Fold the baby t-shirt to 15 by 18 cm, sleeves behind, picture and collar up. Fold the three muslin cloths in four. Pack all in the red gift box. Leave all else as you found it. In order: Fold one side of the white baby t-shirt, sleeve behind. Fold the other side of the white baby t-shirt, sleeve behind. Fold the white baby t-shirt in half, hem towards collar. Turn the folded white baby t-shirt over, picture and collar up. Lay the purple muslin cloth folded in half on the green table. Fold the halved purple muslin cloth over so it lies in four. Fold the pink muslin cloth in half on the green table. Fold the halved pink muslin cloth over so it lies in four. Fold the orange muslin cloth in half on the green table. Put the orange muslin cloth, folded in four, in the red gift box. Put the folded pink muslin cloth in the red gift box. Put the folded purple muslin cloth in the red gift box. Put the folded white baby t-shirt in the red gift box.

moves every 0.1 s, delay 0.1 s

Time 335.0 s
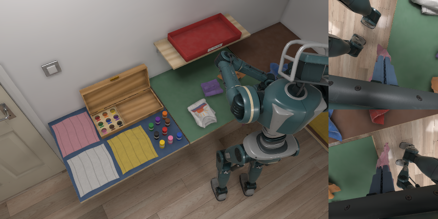C557 R693855521500600500550500413002e767791501 L644855493482598489451500587002e585775510

R486511522 L486511522
R485508524 L484509524
R485505524 L485506524
R486504523 L486504523
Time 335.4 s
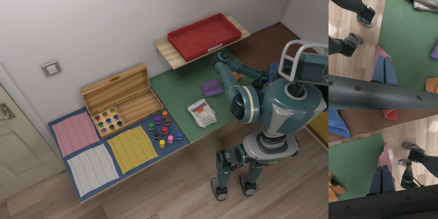C557 R688859531500600499550499414002e760795507 L638860503482598489451500587002e580777509

R487503522501501500500 L486503524
R488502521 L487502524501501500500
R488502521501501500500 L487502524
R488502522500502500500 L487501524500502500500
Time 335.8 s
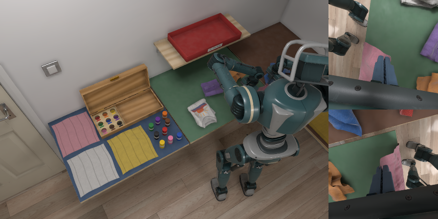C557 R682861540500600500549499413002e753797511 L633861513482598490452500587002e576777507

R488501522500502500500 L487501524500502500500
R488500522 L487501524500502500500e496496499
R489500521501501500500e484497510 L487500523
R489500521501502500500 L487500523500502500500
